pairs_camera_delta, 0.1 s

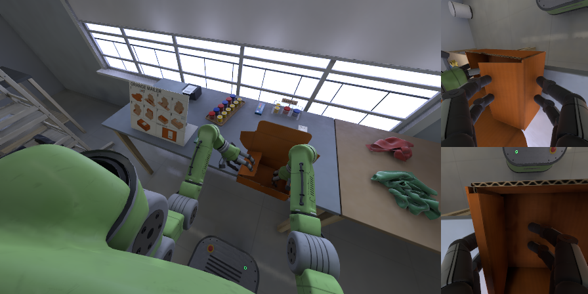R 314 189 738, 4 63 77, -91 -30 29, 48, tips 18 -33 146, 18 31 145, -18 31 145, -18 -33 146. L 117 95 729, 66 60 46, -63 11 77, 75, tips 18 44 147, 18 -47 146, -18 -45 146, -18 44 147. Base. Camera 1495, 0 -62 -79

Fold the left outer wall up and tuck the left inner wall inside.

R: position x=-2 y=+5 z=+4 rotation rx=-0.3 ry=+0.1 rz=-0.2 grip=+3 thumb thumb_x=+0 thumb_y=+1 thumb_z=+0 index index_x=+0 index_y=+4 index_z=+1 middle middle_x=+0 middle_y=+7 middle_z=+1 ring ring_x=+0 ring_y=+1 ring_z=+0 | L: position x=+6 y=+9 z=+10 rotation rx=+5.4 ry=-6.5 rz=+3.9 grip=-17 thumb thumb_x=+0 thumb_y=-8 thumb_z=-1 index index_x=+0 index_y=+13 index_z=+0 middle middle_x=+0 middle_y=+12 middle_z=-1 ring ring_x=+0 ring_y=-12 ring_z=-1 | base forward=+0 left=+0 turn_left=+0.0
